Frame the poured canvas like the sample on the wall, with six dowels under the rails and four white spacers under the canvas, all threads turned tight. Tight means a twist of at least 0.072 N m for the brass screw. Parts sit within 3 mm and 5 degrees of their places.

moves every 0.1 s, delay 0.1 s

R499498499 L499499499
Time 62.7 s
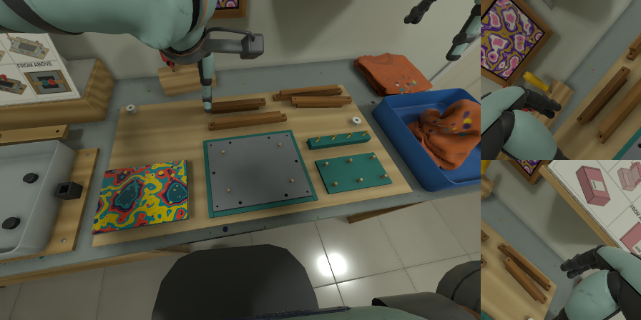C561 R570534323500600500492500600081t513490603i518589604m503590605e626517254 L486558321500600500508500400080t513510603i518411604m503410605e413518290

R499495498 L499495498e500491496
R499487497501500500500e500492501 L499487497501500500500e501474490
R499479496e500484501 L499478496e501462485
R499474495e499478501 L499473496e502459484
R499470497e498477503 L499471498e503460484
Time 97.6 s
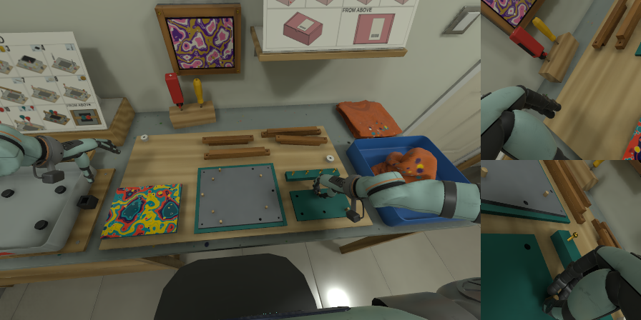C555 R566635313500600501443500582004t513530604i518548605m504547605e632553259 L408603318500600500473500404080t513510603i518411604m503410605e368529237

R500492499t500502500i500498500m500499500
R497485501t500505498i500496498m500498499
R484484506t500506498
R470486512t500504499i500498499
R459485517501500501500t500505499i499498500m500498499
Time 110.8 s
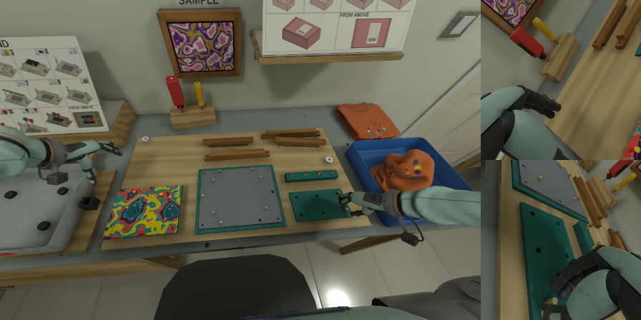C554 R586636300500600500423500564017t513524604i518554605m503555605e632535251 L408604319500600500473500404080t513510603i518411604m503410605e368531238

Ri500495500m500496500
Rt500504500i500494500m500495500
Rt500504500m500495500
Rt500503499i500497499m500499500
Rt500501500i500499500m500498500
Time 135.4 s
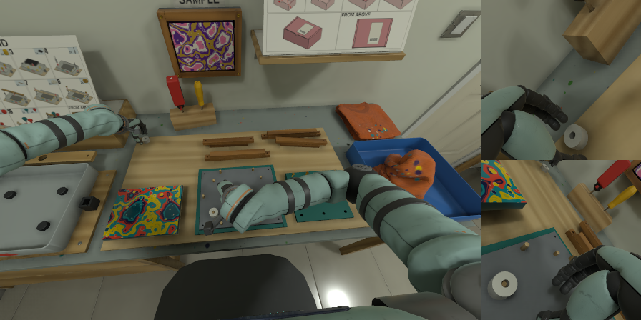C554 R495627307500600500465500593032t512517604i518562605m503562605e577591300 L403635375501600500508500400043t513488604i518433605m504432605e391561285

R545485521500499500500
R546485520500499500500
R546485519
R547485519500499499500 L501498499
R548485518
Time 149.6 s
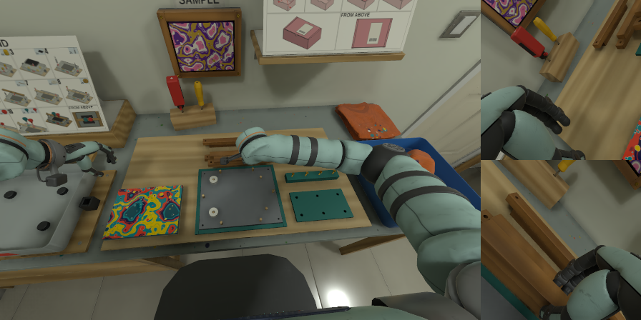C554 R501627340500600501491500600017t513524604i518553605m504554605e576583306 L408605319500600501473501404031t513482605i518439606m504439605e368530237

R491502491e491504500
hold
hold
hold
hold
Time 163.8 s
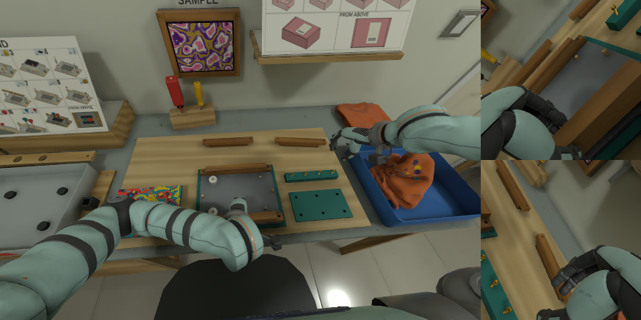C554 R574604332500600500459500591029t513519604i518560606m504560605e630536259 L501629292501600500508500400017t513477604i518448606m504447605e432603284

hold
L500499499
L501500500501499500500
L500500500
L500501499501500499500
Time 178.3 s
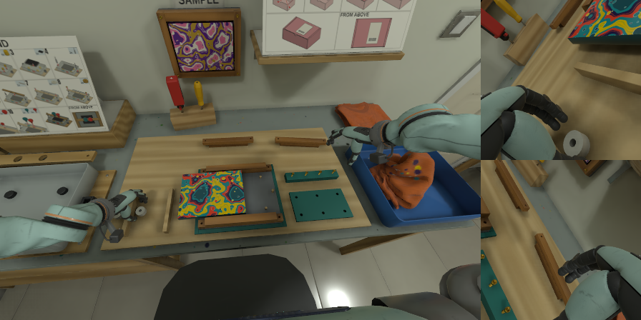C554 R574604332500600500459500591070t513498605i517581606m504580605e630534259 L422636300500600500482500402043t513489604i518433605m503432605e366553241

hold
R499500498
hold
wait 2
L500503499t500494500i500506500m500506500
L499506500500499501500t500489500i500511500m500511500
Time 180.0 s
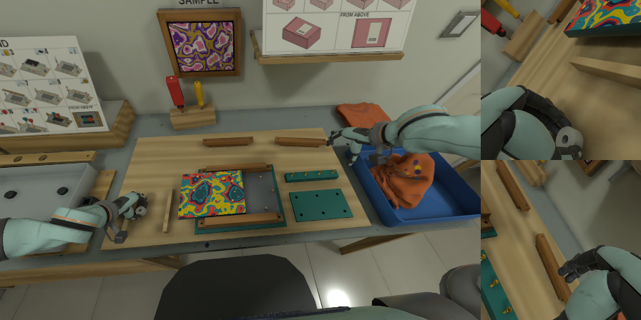C554 R574604332500600500459500591070t513498605i517581606m504580605e630534259 L422639300500600500483500401020t513477604i518445605m503444605e366556242

L500495499
L502490500500501500500
L514485505500505500500
L528482511500510500500
L537479514500513500500
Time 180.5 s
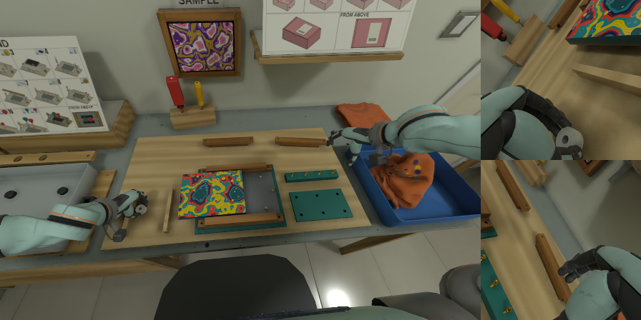C554 R574604332500600500459500591070t513498605i517581606m504580605e630535260 L426635302500600500478500403020t513477604i518445605m503444605e367555246

L542478515500514499500
L545480513501515499500
L547484511501515500500e516509539
L548491508500516500500e520512540
L549496506500516499500e523516538
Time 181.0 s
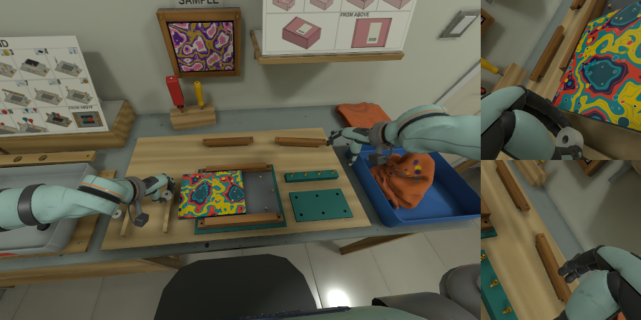C554 R574604332500600500459500591070t513498605i517581606m504580605e630535259 L453626310500600500449500414020t513477604i518445605m503444605e374561265

L550498503500515499500t499491498
L550499501500515500500
L550498499500515500500
L550498496500515499500
L549498494500515499500
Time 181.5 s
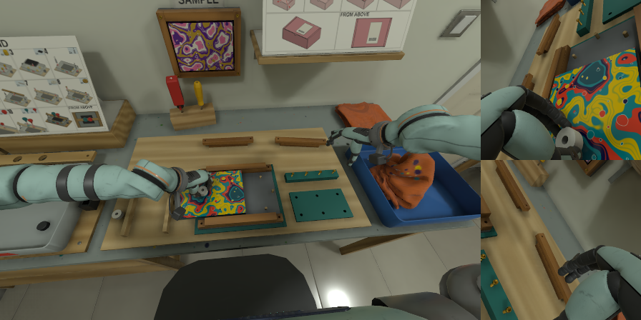C554 R574604332500600500459500591070t513498605i517581606m504580605e630534259 L478625311500600500428500430020t512477604i518445605m503444605e391569284

L549498492501515499500
L549497490501514499500
L549497488500514500500e542502523
L547500487500513500500e543502520
L545505486500512499500
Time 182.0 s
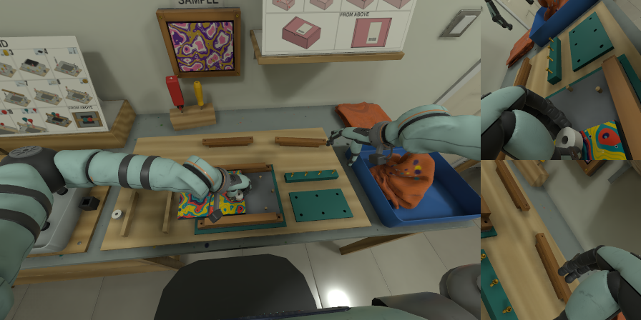C554 R574604332500600500459500591070t513498605i517581606m504580605e630534259 L505625306499600500412500452020t512477604i518445605m503444605e414572298

L539512486500511499500
L530515489500509499500
L516512493
L504506497t502491498
hold
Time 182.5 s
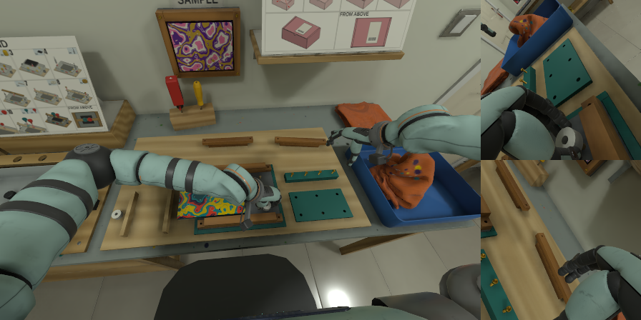C554 R574604332500600500459500591070t513498605i517581606m504580605e630534259 L521632301500600500406500466020t512477604i518445605m503444605e426577299

hold
hold
hold
hold
hold
L498499499
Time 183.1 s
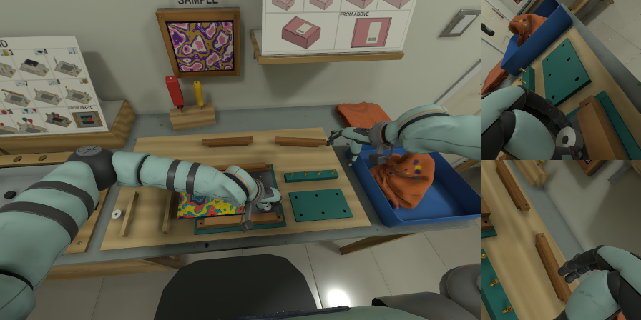C554 R574604332500600500459500591070t513498605i517581606m504580605e630534259 L521632301500600500406500466020t513477604i518445605m503444605e426577299

hold
hold
L499498499
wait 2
L500500500
L500501500
L500501499
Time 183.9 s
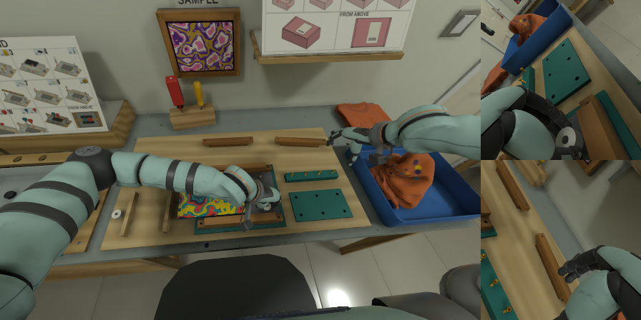C554 R574604332500600500459500591070t513498605i517581606m504580605e630534259 L521633301500600500406500466020t513477604i518445605m503444605e426578299

L499501499
L499502499t500491498i500506498
L499503499
L499504499
L499505499
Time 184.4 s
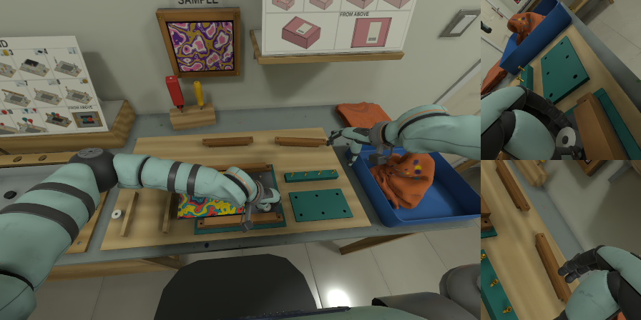C554 R574604332500600500459500591070t513498605i517581606m504580605e630534259 L521635301500600500406500466020t512477604i518446605m503444605e426579298

L499503499
hold
hold
L500499499t500493498i500504499m500503499
L500500499t500498500i500501500m500501500
Lt500501500i500499500m500499500
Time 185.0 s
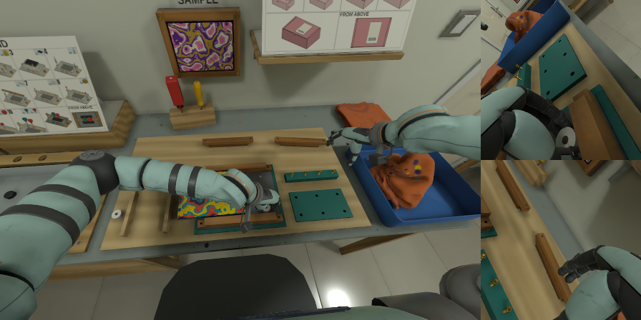C554 R574604332500600500459500591070t513498605i517581606m504580605e630534259 L522636301500600500406500466020t512478604i518445605m503444605e426580298

Lt500501500i500499500m500498500
Lt500502500i500498500m500498500
Lt500502500i500498500m500497500
Lt500505500i500494500m500494500
L499497499t500509500i500490500m500491500
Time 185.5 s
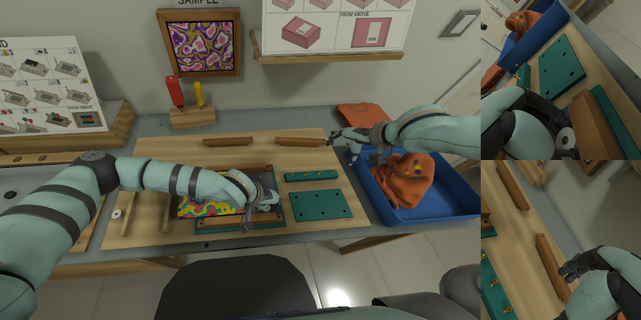C554 R574604332500600500459500591070t513498605i517581606m504580605e630534259 L522636301500600500406500466028t512481604i518442605m503440605e426580298

L499490499t501508500
L496482499
L484478499501498500500
L469479500500495500500
L457488501500492500500i500499500
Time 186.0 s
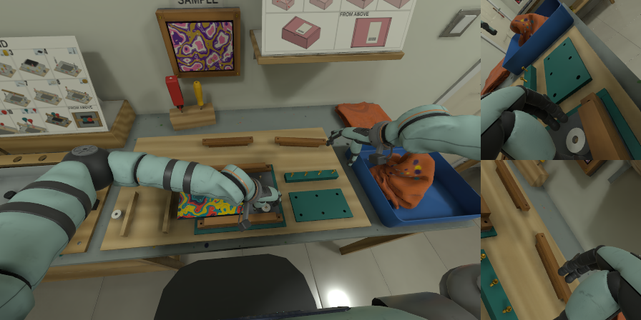C554 R574604332500600500459500591070t513498605i517581606m504580605e630534259 L517629301501600501407501463043t513489604i518433605m503432605e419575298

L450497501500490500500
L448500500500490500500
L448499499500490501500
L448499499500490501500
L448500499499490500500
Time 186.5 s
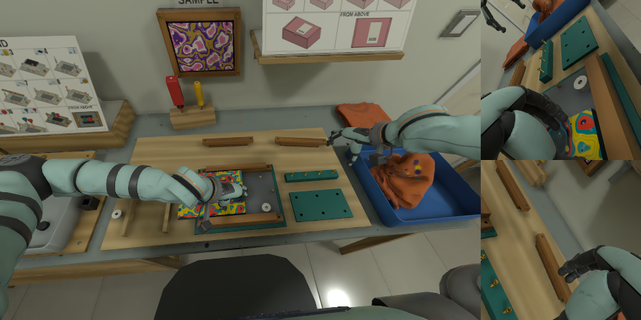C554 R574604332500600500459500591070t513498605i517581606m504580605e630534259 L490627302501600501415501447044t513489604i518432605m503432605e394572286

L448500499499490500500
L448500499500491501500
L448499498500491501500e467476463
L448499497500490500500e471474461
L449499497500490500500
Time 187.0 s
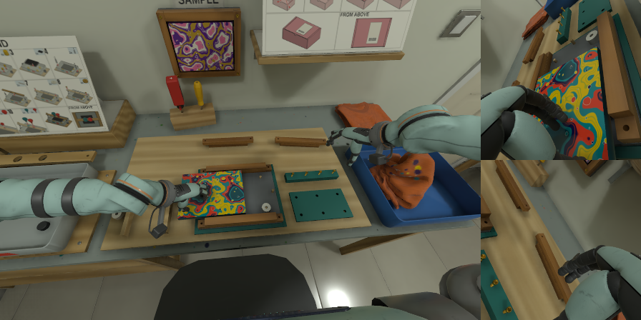C554 R574604332500600500459500591070t513498605i517581606m504580605e630534259 L462628302501600500426501433044t513489604i518432605m503432605e374561265

L449500497500490501500
L449501497500490501500
L449503496500490500500
L449505495500490500500
L449506495500490500500
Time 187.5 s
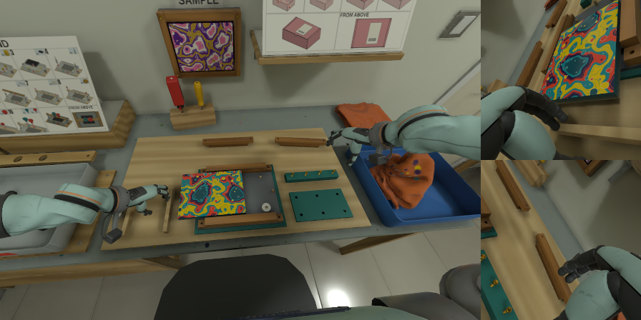C554 R574604332500600500459500591070t513498605i517581606m504580605e630534259 L431629300501600501442501419044t513489604i518432605m503432605e366547244

L449505495500490500500
L450505494500490501500
L456506494500491501500
L464508496500493500500
L479509498
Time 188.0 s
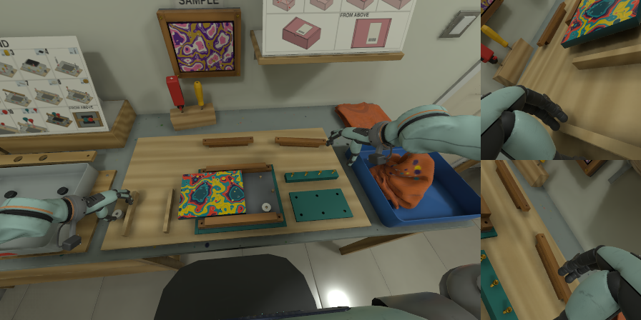C554 R574604332500600500459500591070t513498605i517581606m504580605e630535260 L408633298501600501455501410044t513489604i518432605m503432605e366539234

L494508499500499501500
L500505499
hold
hold
hold
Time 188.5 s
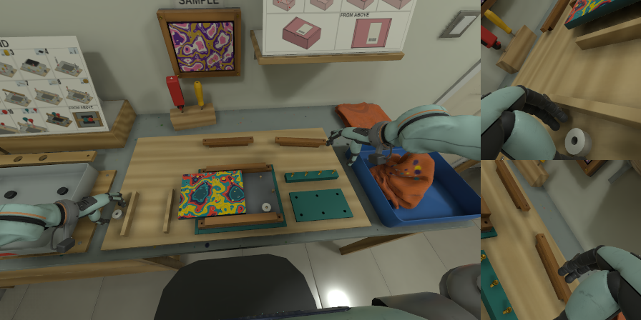C554 R574604332500600500459500591070t513498605i517581606m504580605e630535259 L404636298500600501457501410044t513489604i518432605m503432605e365540234

hold
hold
L501499499
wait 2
L501498499
hold
L501499499t500497500i500503500m500503500
L501503499t500491500i500508500m500508500
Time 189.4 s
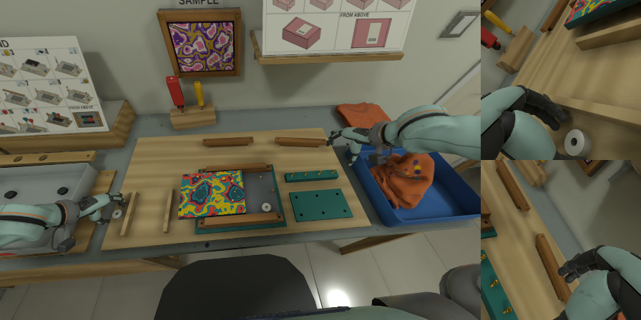C554 R574604332500600500459500591070t513498605i517581606m504580605e630535259 L405636298500600500457500410041t513488604i518434605m503434605e365540234

L502506499499500500500t500488500i500512500m500512500
L501506499t500489500i500512500m500512500
L500504499t500499500i499501500m500501500
L500502499t500496499i499502499m500501499
Lt500491498i499504499m501501499
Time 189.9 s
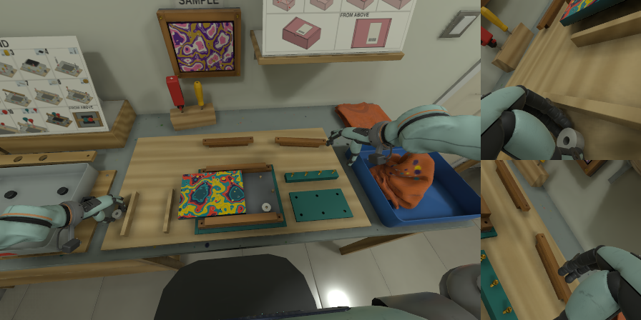C554 R574604332500600500459500591070t513498605i517581606m504580605e630535259 L405639298500600500457500410023t513479604i517443605m503443605e365543235

Lt501489498i500507499m501504499
Li500506499m500504499
Lt500495499i500504499
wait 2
L501497499
L501487499
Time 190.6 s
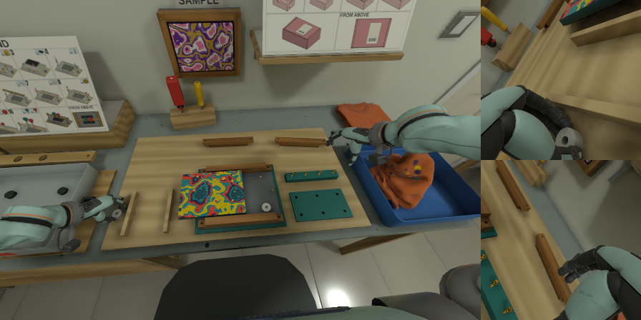C554 R574604332500600500459500591070t513498605i517581606m504580605e630535259 L405639298500600499457500410020t513477604i518445605m503444605e365543235

L502476500
L514474503500503500500
L528479507500507500500
L540487511500511499500
L548493513500513499500e501518528
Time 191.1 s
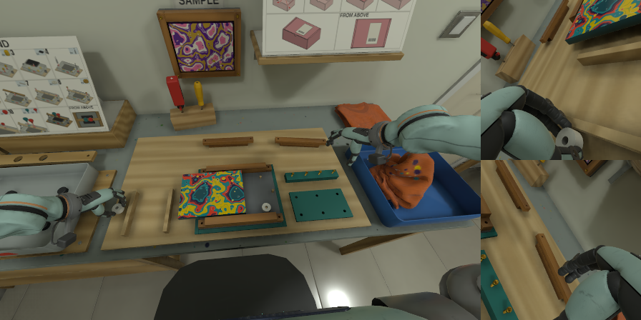C554 R574604332500600500459500591070t513498605i517581606m504580605e630535260 L413629300500600500451500413020t513478604i518445605m503444605e366540238

L550495513501513500500e503519534
L550493513501513500500
L551492513500513500500
L551493513500514500500
L550495514501514499500
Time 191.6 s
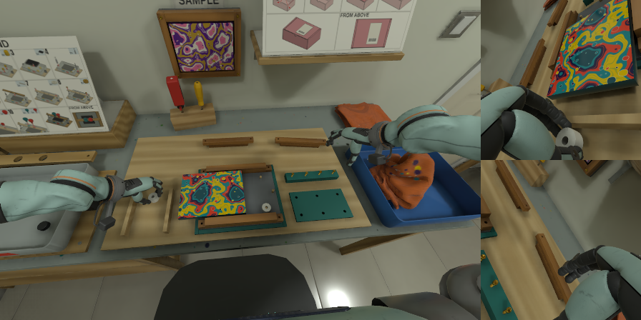C554 R574604332500600500459500591070t513498605i517581606m504580605e630535259 L444626309500600500429499430020t513478604i518445605m503444605e370550258

L550497514501513499500
L550498513500513500500t501493498
L550498513500513500500t501492498i500504499
L550498513501513499500t501491498i500505499
L550498513501513499500t501491498
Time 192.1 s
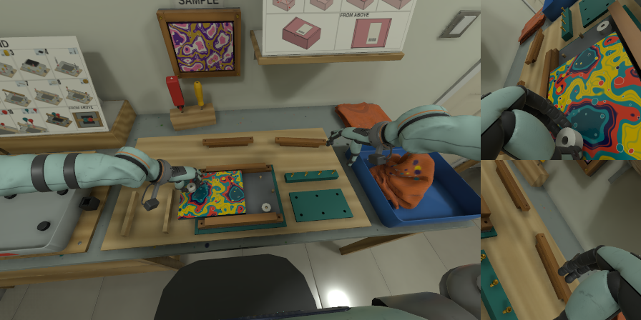C554 R574604332500600500459500591070t513498605i517581606m504580605e630534259 L471626316500600500413500450020t513477604i518445605m503444605e385558282

L550498513500513500500t501490497i500506498m501505499
L550498513500513500500t501490498
L550497514501513499500
L549497514501513499500
L549499513501513499500
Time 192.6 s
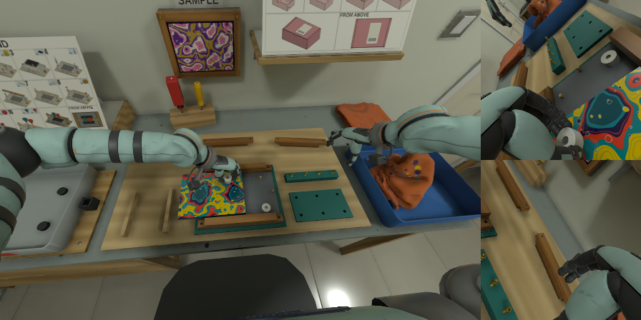C554 R574604332500600500459500591070t513498605i517581606m504580605e630534259 L496625324500600500404500471019t513477604i518446605m504444605e410560299

L547503513501513499500
L540511511501511499500
L532517509501508499500
L517513505501504499500
L504507501
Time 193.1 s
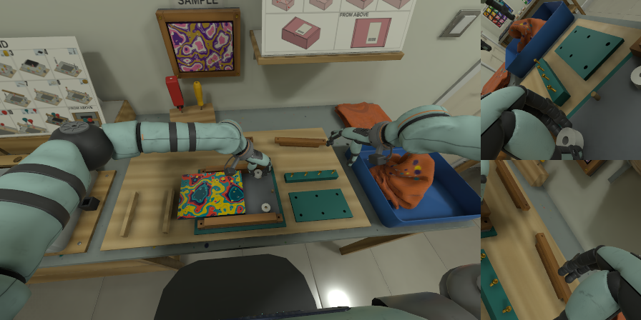C554 R574604332500600500459500591070t513498605i517581606m504580605e630534259 L519631330500600500400500491019t513477604i518446605m504444605e430567303

Lt501491498i499504499m500504499
Lt501493498i499503499m500503499
L498499499500500500500
hold
hold
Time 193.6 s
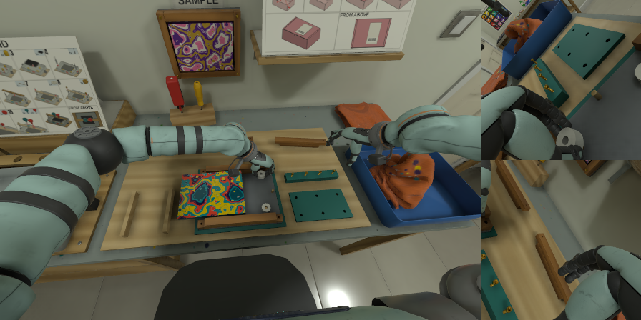C554 R574604332500600500459500591070t513498605i517581606m504580605e630534259 L519632330500600500400500492020t514477604i518445605m504444605e431568303

hold
hold
L498498499
L497498499
L498498499
hold
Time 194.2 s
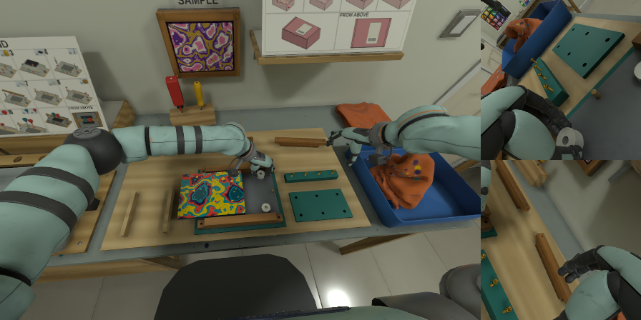C554 R574604332500600500459500591070t513498605i517581606m504580605e630534259 L518632330500600500400500492020t514477604i517445605m504444605e430568303

hold
L500499498502500500500
L500500498503500501500e502496502
L500501498e503497501
L500501499e502500500
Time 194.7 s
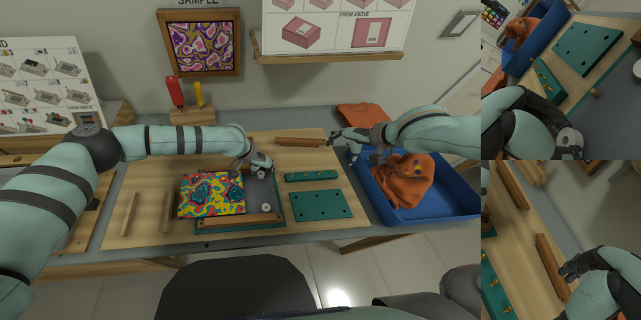C554 R574604332500600500459500591070t513498605i517581606m504580605e630534259 L519633330499600503400500492020t514477604i517445605m504444605e431567303

L499502499
L499503499
L499504499
L499505499
hold
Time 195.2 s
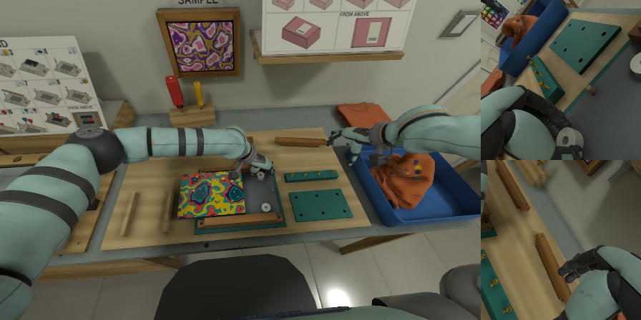C554 R574604332500600500459500591070t513498605i517581606m504580605e630534259 L519635330499600503400500492020t514477604i517445605m504444605e431569303

hold
L499499498
hold
Rt500502500i500499500m500497501 Lt500495499i500503500m500503499
Rt500504500i500496500m500496501 Lt500498500i500501500m500501500
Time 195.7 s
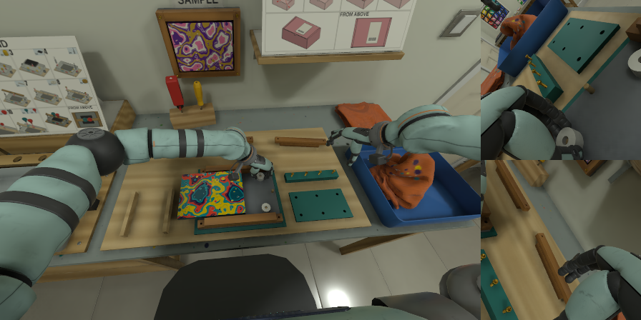C554 R574604332500600500459500591068t513499605i517580606m504579605e630534259 L519636330499600503400500492020t514477604i518445605m504444605e431569303

Rm500497500 L499499499t500501500i500499500m500499500
Rt500501500i500501500m500500499 Lt500501500
Rt500506500i500497500m500498499 Lt500502500i500498500m500498500
Rt500501500i501500500m500499500 Lt500502500i500497500m500497500
Rt500506500i500496500m500497500 Lt500505500i500494500m500494500
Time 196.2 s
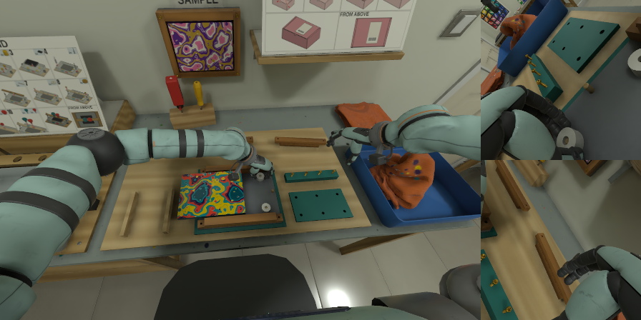C554 R574604332500600500459500591060t513504605i518577606m504576605e630534259 L519636330499600503400500492026t513480604i518442605m503441606e431569303

Rt500498500i500500499m500500501 Lt500511500i500489500m500489500
Rm500501500 Lt500515500i500484500m500485499
Ri500501500 L499492499t499514500i500487500m500487499
L498485498500499500500i500492500m500492500
L492478497500495500500m500497500
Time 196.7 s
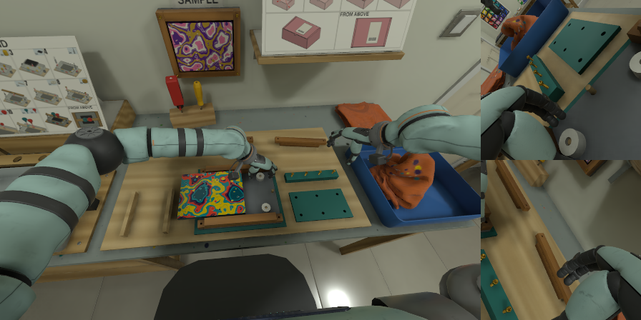C554 R574604332500600500459500591062t513502605i518577605m504576605e630534259 L518633330499600503400500491059t513496605i518425605m503424605e430567303

L484476495499491499500
L478483493497487499500i500499500
R497499498 L475492492496484499500
R487502496500502501500 L474497492497482499500
R476507494499504503500 L473498492497482499500
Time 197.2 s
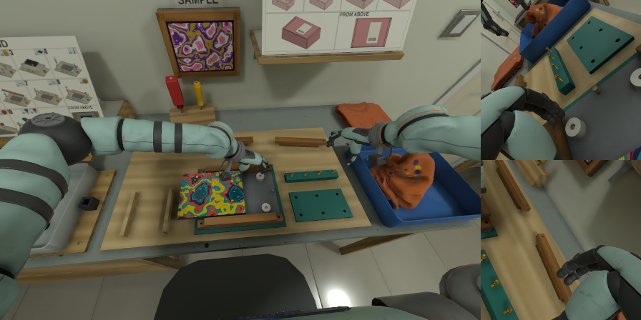C554 R572605331499600500460500592062t513502605i518576605m504576605e630535260 L507626327501600499406500466062t512498605i518424605m503424605e417560302

R464511491499506504500 L473498492496483499500
R454515488499508505500e495528528 L473498492496483499500
R450516487499508506500e489534533 L473499492497482499500
R449516487498508506500e485542534 L472499492497482498500
R449517486498509506500e480547534 L472499491497483498500
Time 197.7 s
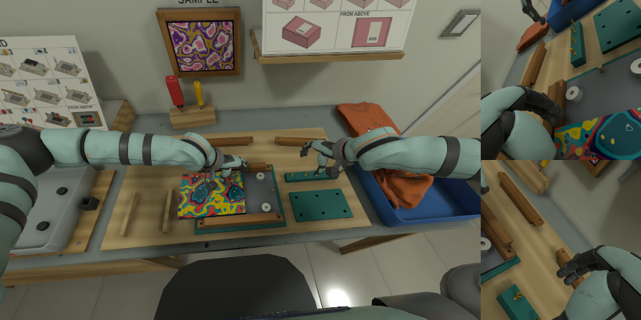C554 R548614326490599498473499596062t513502605i518576605m504576605e625552275 L493626323505600493423500437062t512498605i518424605m503424605e403562295

R449517486498509506500e473547534 L473499491497483498500
R449517487499509506500 L473498492498482498500
R450517487499509506500 L473499492498482498500
R450517486498508506500 L473499491498483497500
R453516487498508506500 L473499491498483497500
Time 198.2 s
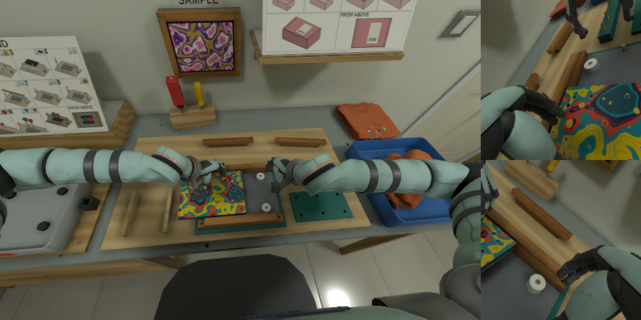C554 R520624319478598497489501599062t513502605i518576605m504577605e607578291 L478626318512599492448500415062t512498605i518424605m503424605e390565284

R462512489499507505500 L473499492498482497500
R473508492500504504500 L473499492498482497500
R486504495500502502500 L473499491499483498500
Re496500503 L474499491499483498500e484497480
L474499491499483497500
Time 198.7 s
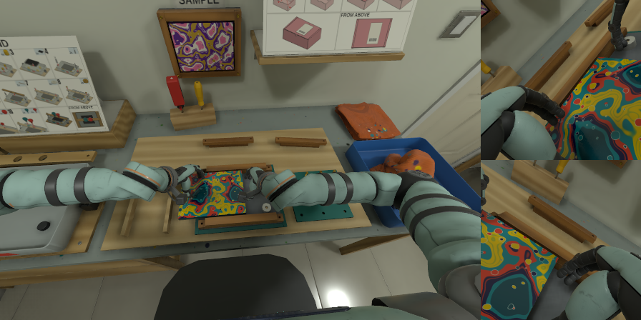C554 R508628316473596498497501600062t513502605i518576605m504577605e595589294 L464626315520598495479499402062t512498605i518424605m503424605e380565273

L474499492499483497500
L474499492500482497500
L475500491500483497500
L479504492500486497500
L485508494500490498500
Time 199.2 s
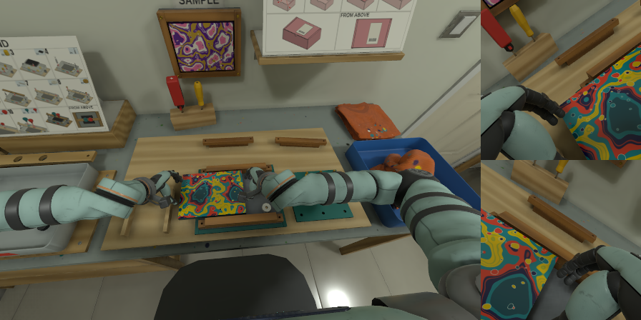C554 R508628316473596498497501600062t513502605i518576605m504577605e595589294 L450627311528596502510499401062t512498605i518424605m503424605e373565261

L492506497500494500500
hold
L501499500500500500500
L501498499
hold
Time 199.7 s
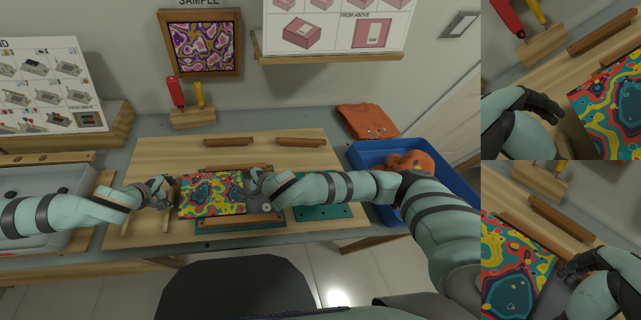C554 R508628316473596498497501600062t513502605i518576605m504577605e595589294 L448629310528596503515499401062t512498605i518424605m503424605e373566259

hold
hold
L502499500
R501498500 L503499500
hold
hold
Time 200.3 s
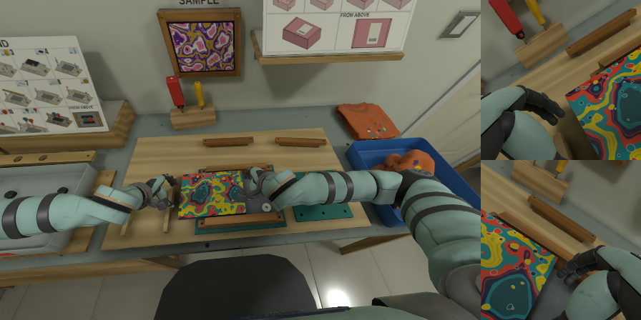C554 R508628316473596498497501600062t513502605i518576605m504577605e595588294 L449629310528596503515499401062t512498605i518424605m503424605e373566259

R501499499
hold
R501502499 L501501499
R502509499 L502507499
R502514498 L502512499
R500516498 L503514499e504509503
R498513499 L504512499
